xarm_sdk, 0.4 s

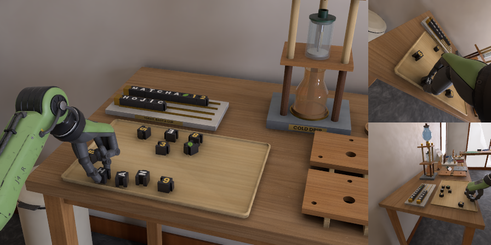R 370 -230 31, 3 -25 -97, 99 12 0, 11, tips 15 28 124, 16 63 125, 6 43 71, -10 40 63. Base. Camera -245 -778 596, 76 44 -49, 50 -87 0
arm.set_servo_cartesian([370.2, -229.6, 31.4, -179.8, 14.8, 96.7])
arm.set_gripper_position(93)
arm.move_thumb(15.4, 27.6, 124.3)
arm.move_index(15.6, 63.0, 125.5)
arm.move_middle(6.2, 43.3, 71.2)
arm.move_ring(-9.9, 40.2, 62.8)
base.move(0.0, 0.0, 0.0)

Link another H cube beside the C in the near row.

arm.set_servo_cartesian([412.7, -219.4, 47.6, -179.9, 14.9, 98.0])
arm.set_gripper_position(0)
arm.move_thumb(15.9, 32.6, 123.5)
arm.move_index(16.1, 59.4, 124.6)
arm.move_middle(6.2, 43.3, 68.8)
arm.move_ring(-9.9, 41.2, 60.8)
base.move(-0.1, 0.0, 0.0)
